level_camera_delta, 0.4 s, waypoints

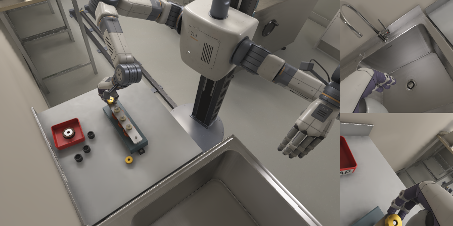R -214 739 588, -1 100 0, -87 0 49, 21, tips 10 27 124, 25 62 125, 4 64 125, -10 43 56, -22 42 51. L 394 562 330, 0 100 0, 67 0 74, 96, tips 15 12 123, 21 -106 124, 4 -106 125, -13 -107 122, -28 -104 102. Base. Camera 1673, 4 81 58, 100 -5 0

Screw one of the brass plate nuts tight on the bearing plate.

R501489498500499500524t503489500i499514500m501512500r500497505l500499504 L500500500 B500500500
